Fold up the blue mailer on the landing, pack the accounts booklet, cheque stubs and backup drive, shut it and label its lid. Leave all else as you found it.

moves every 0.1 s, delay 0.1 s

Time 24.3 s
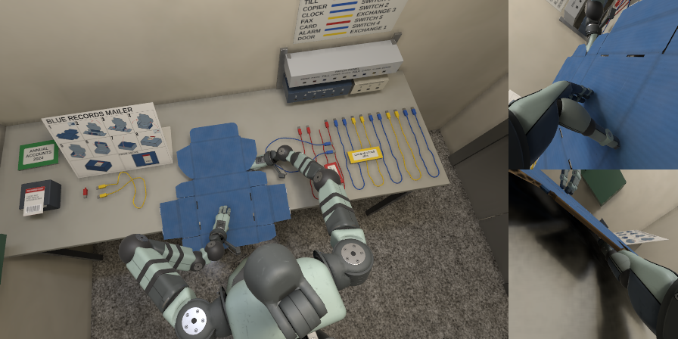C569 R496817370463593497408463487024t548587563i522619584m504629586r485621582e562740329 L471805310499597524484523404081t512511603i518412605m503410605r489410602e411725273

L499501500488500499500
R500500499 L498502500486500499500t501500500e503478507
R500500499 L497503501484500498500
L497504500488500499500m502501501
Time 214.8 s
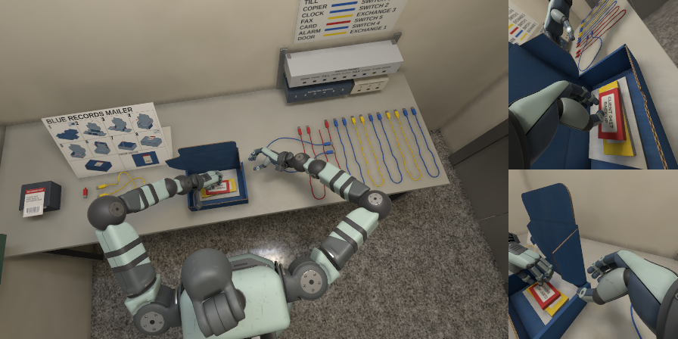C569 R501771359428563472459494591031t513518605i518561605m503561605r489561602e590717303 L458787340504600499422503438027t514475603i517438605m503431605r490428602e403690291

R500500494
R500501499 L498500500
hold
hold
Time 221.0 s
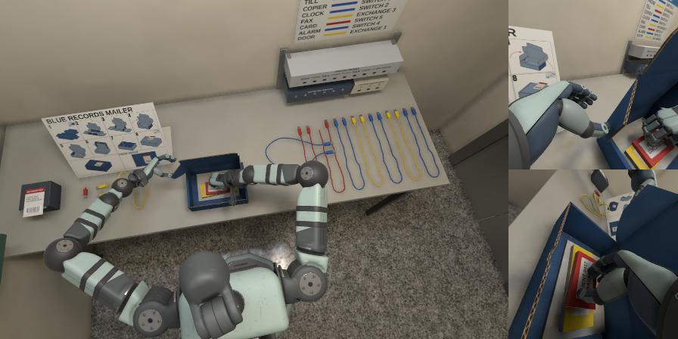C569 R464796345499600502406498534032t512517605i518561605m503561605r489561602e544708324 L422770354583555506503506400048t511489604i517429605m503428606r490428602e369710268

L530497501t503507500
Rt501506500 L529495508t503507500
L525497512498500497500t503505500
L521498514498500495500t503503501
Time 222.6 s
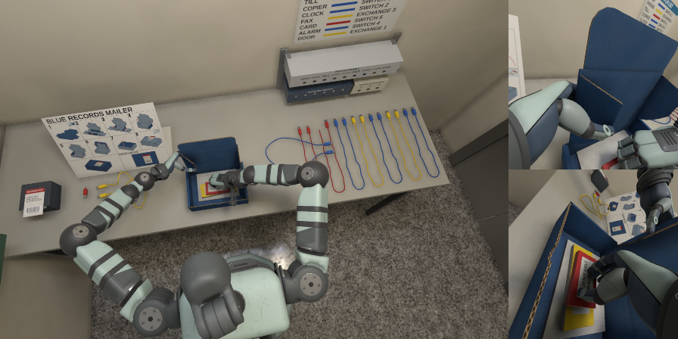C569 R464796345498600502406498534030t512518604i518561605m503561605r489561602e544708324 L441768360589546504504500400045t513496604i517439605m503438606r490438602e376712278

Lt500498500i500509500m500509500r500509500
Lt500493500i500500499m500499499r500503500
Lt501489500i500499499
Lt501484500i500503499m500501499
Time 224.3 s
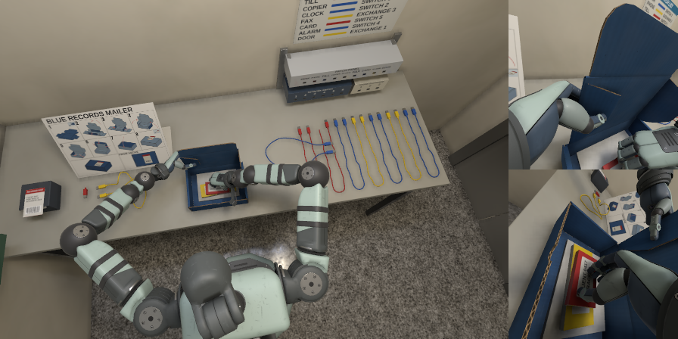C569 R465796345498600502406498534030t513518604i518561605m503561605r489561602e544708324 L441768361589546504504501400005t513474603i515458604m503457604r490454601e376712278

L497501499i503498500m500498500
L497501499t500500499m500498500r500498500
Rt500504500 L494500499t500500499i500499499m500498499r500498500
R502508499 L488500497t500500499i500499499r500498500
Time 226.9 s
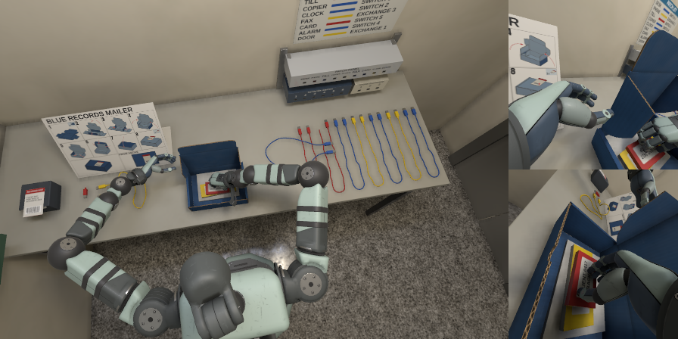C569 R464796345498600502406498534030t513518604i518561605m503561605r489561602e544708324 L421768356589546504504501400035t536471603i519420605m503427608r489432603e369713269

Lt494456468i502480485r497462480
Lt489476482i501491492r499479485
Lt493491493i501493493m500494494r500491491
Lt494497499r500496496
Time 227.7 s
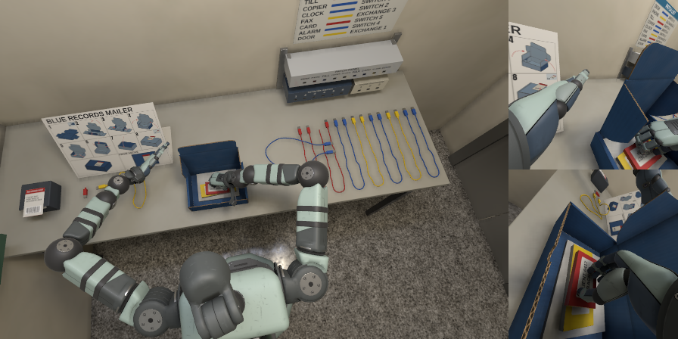C569 R464796345498600502406498534031t513518605i518561605m503561605r489561602e544708324 L420761356589546504504501400025t547413563i523379581m503371586r485378582e369709267

L515471504507499511500e504479496
L518483506509499514500
L520489506510499515500
L520491506511499515500
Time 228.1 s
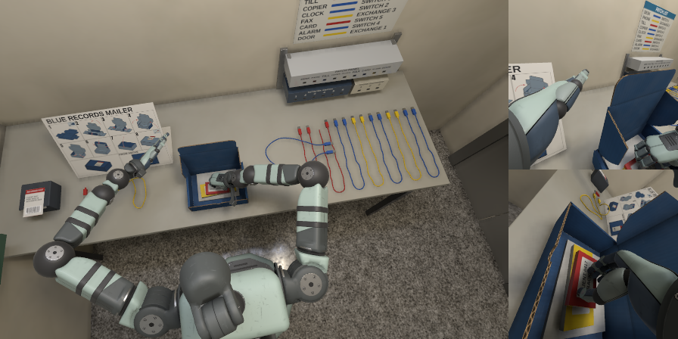C569 R464796345498600502406498534030t512518604i518561605m503561605r489561602e544708324 L426749358580559511505512401025t547413562i523379581m503371586r485378582e370699264

L520491506511498515500
L520492506510498515500
L520492506510498515500
L520492506510499515500
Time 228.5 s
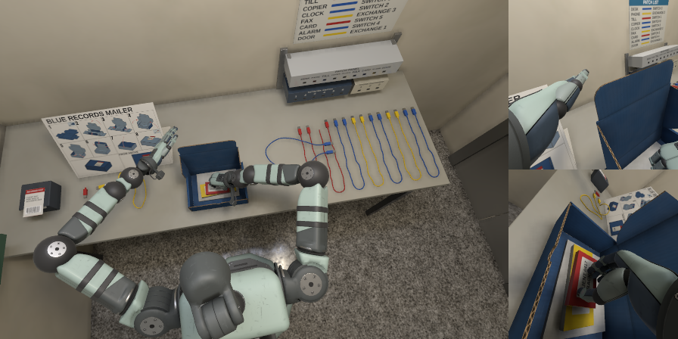C569 R464796345498600502406498534030t512518604i518561605m503561605r489561602e544708324 L434745361565573524503529404025t547413562i523379581m503371586r485378582e376691267

L520491505510499515500
Rt501503500 L520492505511498515500
L520492506511498515500
L520492506510499515500
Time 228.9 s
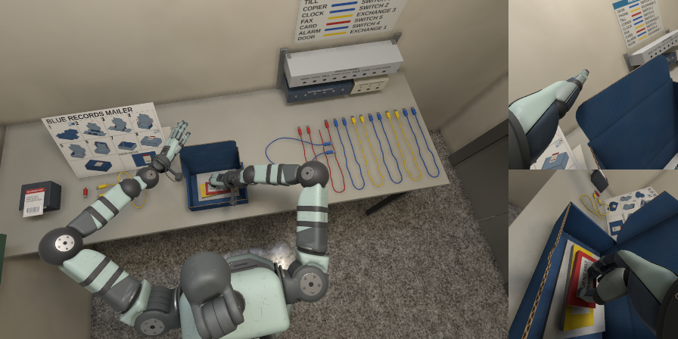C569 R464796345498600502406498534030t513518604i518561605m503561605r489561602e544708324 L442742364546580538496544410025t547413562i523379581m503371586r485378582e383684271

L520492506510499515500
L520493505510498515500
Rt500503500 L519497505510498514500
L516504505509499512500
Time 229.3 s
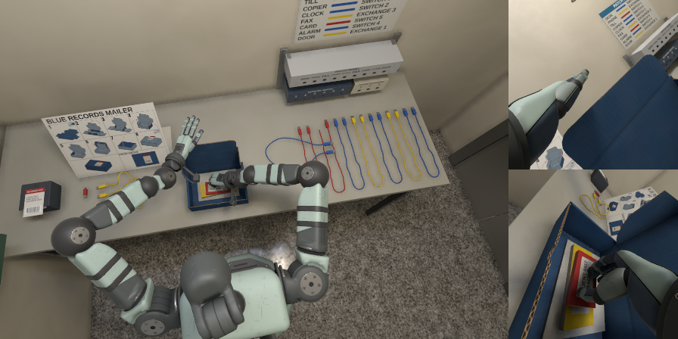C569 R464796345498600502406498534030t513518604i518561605m503561605r489561602e544708324 L450739367526582551487556418025t547413562i523379581m503371586r485378582e394677276

L511513504506499508500
Rt500502500 L504520502
L500520496e498512509
L500513487e495506502
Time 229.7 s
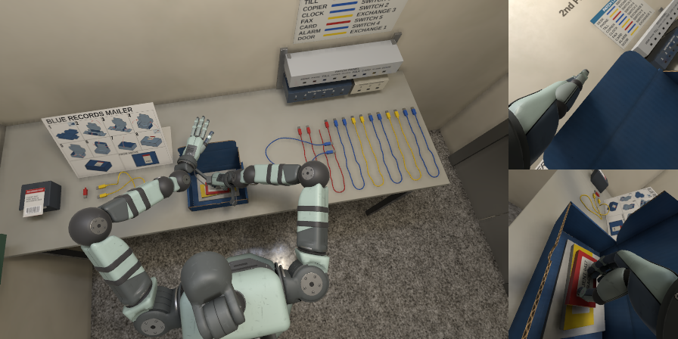C569 R465796345498600502406498534029t513519604i518561605m503561605r489561602e544708324 L455744369515579559481561423025t547413562i523379581m503371586r485378582e402678282

Rt499502500 L502507480e496501498
Rt499502500 L503506478t499500500
L503509482t501500500
L501512487
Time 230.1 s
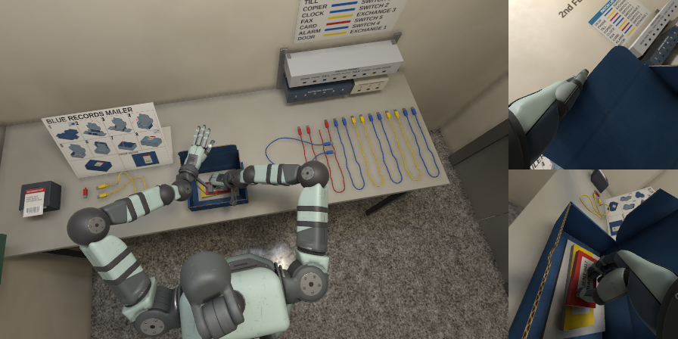C569 R464796345498600502406498534030t512518604i518561605m503561605r489561602e544708324 L456748361515579560481562424024t546412562i523379581m503371586r485378582e400679281

L500512492t501501502
R502509500 L499510497
Lt500501503
Rt501501501 Lt501502503
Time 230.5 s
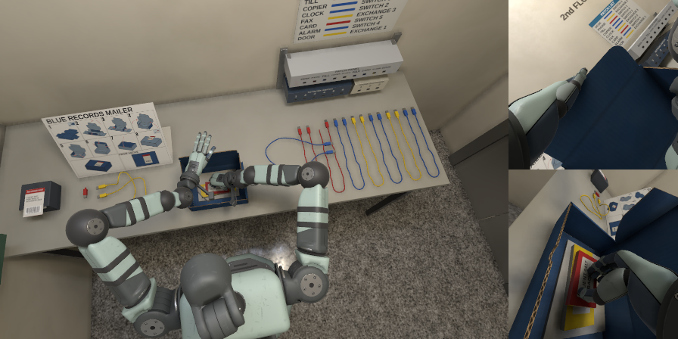C569 R465796345498600502406497534029t512519604i518561605m503561605r489561602e544708324 L456749357516578560482562424023t547411560i523379581m503371586r485378582e399679281

Rt501500501
L497511506t499502504
L496515514t500503505
L496520519t499503505
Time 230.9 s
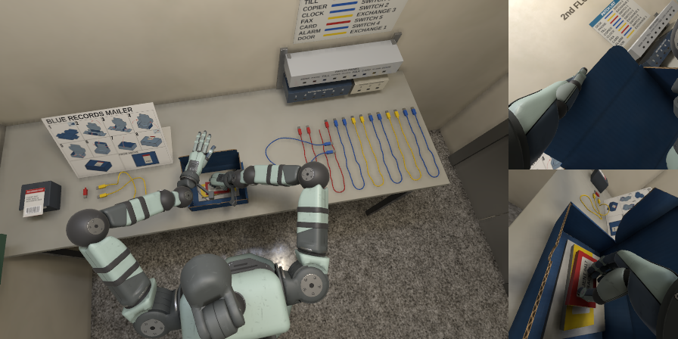C569 R465796345498600502406497534029t512519604i518561605m503561605r489561602e544708324 L456749358517578561482563424023t547411559i523379581m503371586r485378582e399680282

L496526520t499503506
Rt501499501 L495530520t499504507
R502510500 L495526520t500504507
R502510499 L496520519t500504507
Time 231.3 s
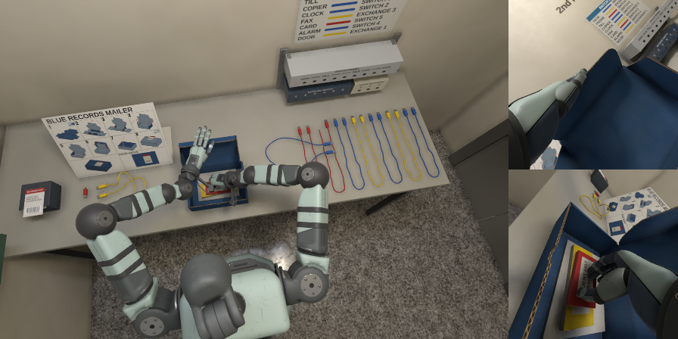C569 R464796345498600502406497534030t513518605i518561605m503561605r489561602e544708324 L455756366516579560482562424024t546412560i523379581m503371586r485378582e401685286

R503509498 L497518517t501504507
R503509498500499500500 L497518517
Rt501500500 L496517517t499502504
L497514513
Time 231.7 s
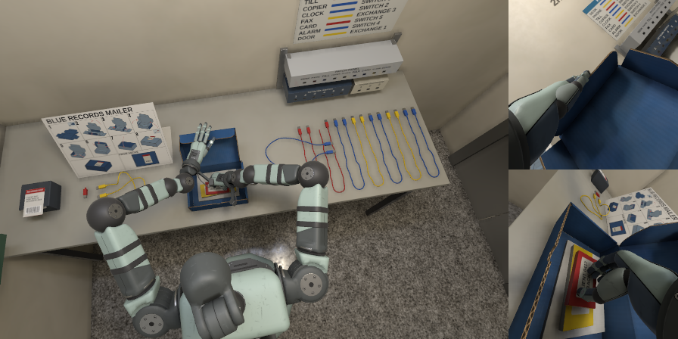C569 R464796345498600502406498534030t513518605i518561605m503561605r489561602e544708324 L454762374516579560482562424027t547415566i523379581m503371586r485378582e403691291

L498508507t500501502
L499499497t501501501
R502508498 L501489485e493490492
Rt499500500 L502481477t502501500
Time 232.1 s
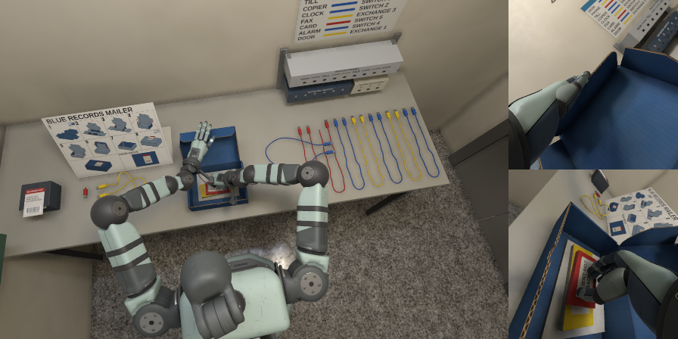C569 R464796345498600502406498533030t513518605i518561605m503561605r489561602e544708324 L454763375515579560481562423026t546414566i523379581m503371586r485378582e404693293

L503476472t502501500
L505472472498500501500
R503509499 L507470475496500502500t499500500
L508473486492501502500t499499499
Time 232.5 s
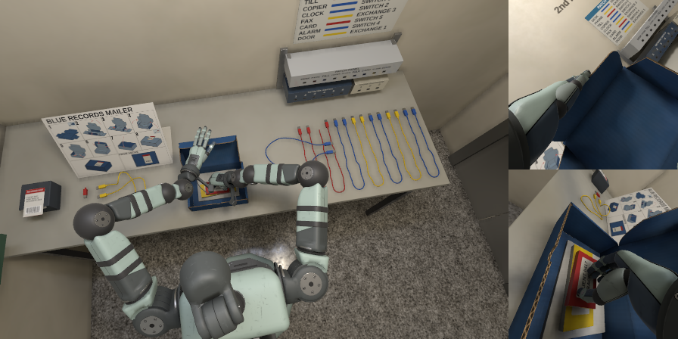C569 R464796345498600502406498533031t512517604i518561605m503561605r489561602e544708324 L455752363515580558481560422027t548415565i523379581m503371586r485378582e400683285

L509481502487501503500t499498498
L509486513483500504500t500498498
L509488516482499505500
L509488516483499504500
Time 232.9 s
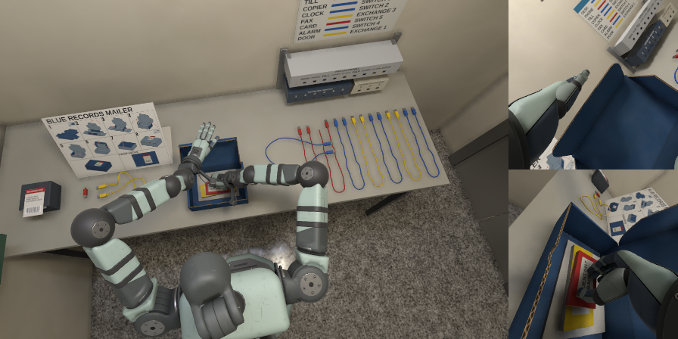C569 R464796345498600502406498533030t513518604i518561605m503561605r489561602e544708324 L459744364510591540477542412025t547413563i523379581m503371586r485378582e406673280

L509488516483500504500
L509488515483500504500
L509489515483500504500
L509489516483501504500
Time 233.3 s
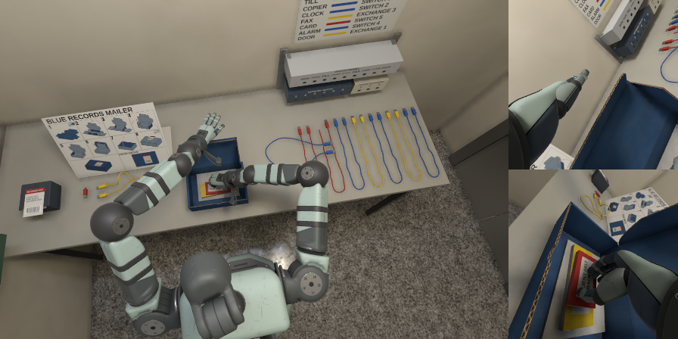C569 R464796345498600502406498533030t513518604i518561605m503561605r489561602e544708324 L463739370504599515476516404025t547413563i523379581m503371586r485378582e417671283

L509490516483501504500
L507492511487500503500
L504495504
hold
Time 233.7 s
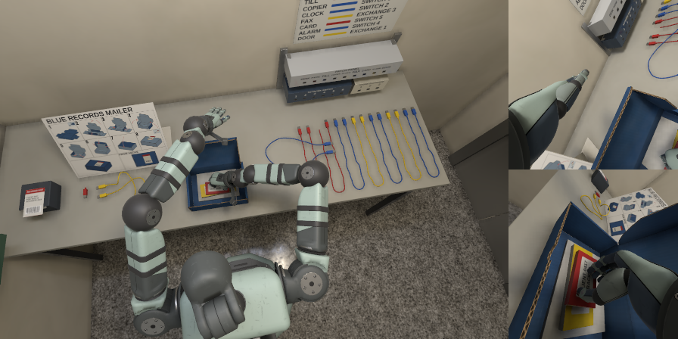C569 R464796345498600502406498533030t513518604i518561605m503561605r489561602e544708324 L466736375498600494475493403025t547413563i523379581m503371586r485378582e432676289

Rt498500501
hold
hold
hold
L498501501
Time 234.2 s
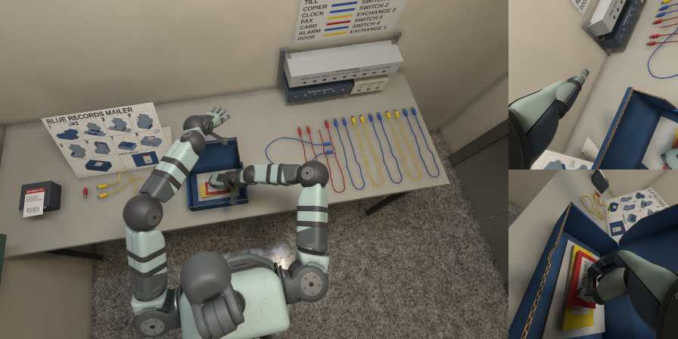C569 R464796345498600502406498533030t513518605i518561605m503561605r489561602e544708324 L466735375498600494475494403025t547413563i523379581m503371586r485378582e433676289

hold
hold
hold
Rt499499501 Lt503501500i500502502
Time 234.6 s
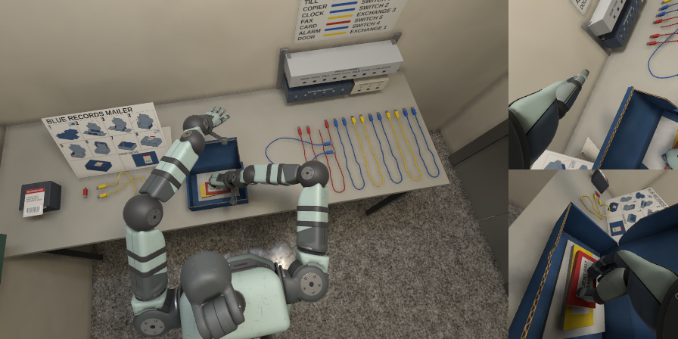C569 R464796345498600502406498533030t513518605i518561605m503561605r489561602e544708324 L466735375498600494475494403025t547413563i523379581m503371586r485378582e432676289

Lt516516509i498508509m500505505r500502502
Lt518540525i497518516m500516512r501509508
Lt500564537i496525519m500530517r502514512
Lt464577534i497524514m500530513r503523516
Rt498499500 Lt450562519m500520507r503519511
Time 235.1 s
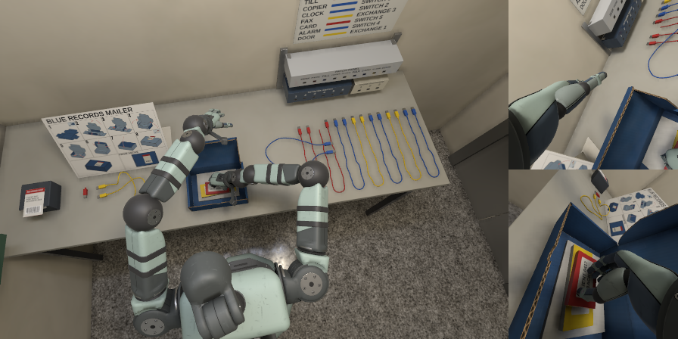C569 R464796345498600502406498533030t513518605i518561605m503561605r489561602e544708324 L466735375498600494475494403043t564447585i520395596m503388598r486386589e432676289

Lt464536504m500511502r502515507
Lt484518497r501509503
Rt499499500 Lt491507497
R502505499 L499501500t494496500i500502500m500505500r500506501
